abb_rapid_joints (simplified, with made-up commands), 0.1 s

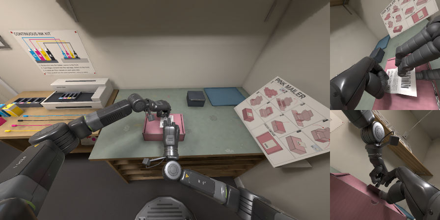R joints 22 18 -67 112 -72 -71 81, 459 -16 110, 89 -2 -46, 46 0 89, 19, tips 15 29 124, 23 63 126, 7 63 125, -10 40 66, -21 39 59. L joints 68 29 -74 87 75 -40 -9, 544 -16 90, 14 -24 -96, -46 84 -27, 0, tips 21 -44 81, 17 -48 124, 6 -44 75, -10 -41 66, -22 -39 59. Torso joints 283. Base. Head -1 42. Camera 97 0 577, 72 -1 -70, -1 -100 0
T_ROB_R: MoveAbsJ [21.6,18.2,-66.9,111.8,-71.5,-70.8,80.8], v10, fine, tool0;
T_ROB_R: g_MoveTo 18.8;
T_ROB_R: Set_thumb [15.3,29.2,124.4];
T_ROB_R: Set_index [23.3,62.6,125.7];
T_ROB_R: Set_middle [6.5,63.4,125.0];
T_ROB_R: Set_ring [-9.8,40.2,66.1];
T_ROB_R: Set_little [-21.2,39.1,59.2];
T_ROB_L: MoveAbsJ [68.2,28.6,-74.1,87.4,75.3,-40.0,-9.0], v10, fine, tool0;
T_ROB_L: g_MoveTo 0.0;
T_ROB_L: Set_thumb [21.0,-44.4,80.6];
T_ROB_L: Set_index [17.2,-47.8,124.3];
T_ROB_L: Set_middle [5.9,-43.8,74.7];
T_ROB_L: Set_ring [-9.9,-40.6,66.1];
T_ROB_L: Set_little [-22.5,-39.2,59.4];
Set_torso [283.0];
Set_base [0.0,0.0,0.0];
Set_head [-0.5,41.6];

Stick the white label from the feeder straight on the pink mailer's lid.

T_ROB_R: MoveAbsJ [21.7,18.2,-66.9,111.8,-71.4,-70.8,80.8], v10, fine, tool0;
T_ROB_R: g_MoveTo 18.5;
T_ROB_R: Set_thumb [15.1,29.0,124.5];
T_ROB_R: Set_index [23.3,61.7,124.8];
T_ROB_R: Set_middle [6.5,62.7,125.0];
T_ROB_R: Set_ring [-9.8,40.6,65.7];
T_ROB_R: Set_little [-20.9,39.2,59.2];
T_ROB_L: MoveAbsJ [67.7,28.3,-74.6,86.8,75.1,-40.0,-9.3], v80, fine, tool0;
T_ROB_L: Set_thumb [21.4,-44.5,80.7];
T_ROB_L: Set_index [16.2,-50.7,125.4];
T_ROB_L: Set_middle [5.8,-43.8,74.7];
T_ROB_L: Set_ring [-9.9,-40.6,66.0];
T_ROB_L: Set_little [-22.4,-39.2,59.3];
Set_head [-0.6,41.6];
